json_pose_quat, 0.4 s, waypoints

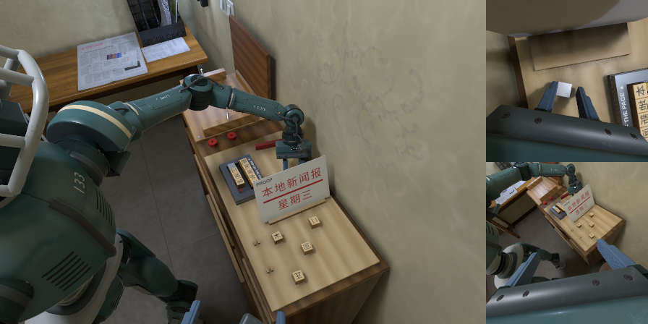R 429 -96 1230, -10 76 -64, 99 5 -10, 110. L 485 458 877, 7 -39 -92, -99 -16 -1, 37. Base. Camera 497 -215 1697, -18 65 -74, 98 17 -8
{"right": {"position": [0.429, -0.096, 1.230], "rotation": [0.336, -0.639, -0.642, -0.258], "gripper": 0.110}, "left": {"position": [0.485, 0.458, 0.877], "rotation": [0.129, 0.745, -0.635, 0.157], "gripper": 0.037}, "base": [0.000, 0.000, 0.000]}

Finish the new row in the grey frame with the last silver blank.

{"left": {"gripper": 0.000}}
